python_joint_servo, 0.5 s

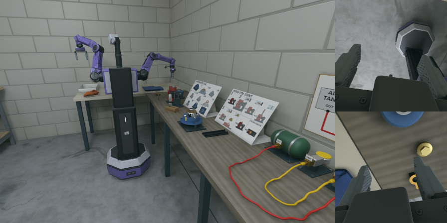R joints 137 23 -62 67 55 -90 58, 386 -684 225, -1 0 -100, -98 18 1, 71. L joints 162 -16 -53 75 74 -133 6, 416 395 484, 0 0 -100, 0 -100 0, 94. Torso joints 700. Base. Camera -1789 46 556, 90 -27 -34, -29 -96 -1
right.servo_j([2.398, 0.397, -1.079, 1.167, 0.954, -1.566, 1.015])
right.gripper.move(0.071)
left.servo_j([2.821, -0.282, -0.917, 1.301, 1.293, -2.319, 0.100])
left.gripper.move(0.094)
torso.move(0.700)
base.move(0.000, 0.000, 0.000)

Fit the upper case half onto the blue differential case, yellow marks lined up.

right.servo_j([2.245, 0.430, -1.048, 1.261, 1.024, -1.355, 1.186])
right.gripper.move(0.068)
left.servo_j([2.821, -0.283, -0.918, 1.304, 1.292, -2.316, 0.096])
